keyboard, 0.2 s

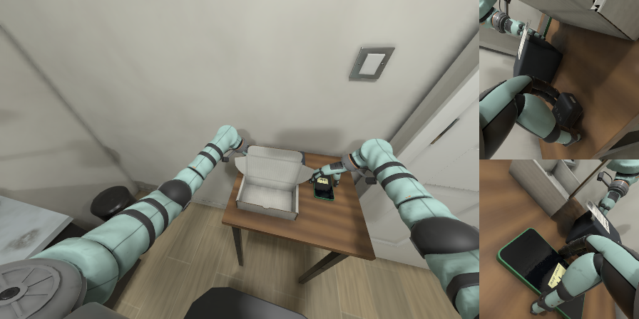R 316 541 389, -1 100 0, -96 -1 26, 81, tips 13 -7 104, 18 86 105, 4 89 105. L 42 537 515, 8 94 33, -97 0 23, 52, tips 13 -7 105, 18 -71 106, 4 -71 105. Base. Camera 1352, -3 71 70, 100 4 0

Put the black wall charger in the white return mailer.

R> x14 thumb 0 2 0 middle 0 -4 0 L> x21 thumb 0 -6 0 index 0 6 0 middle 0 7 0
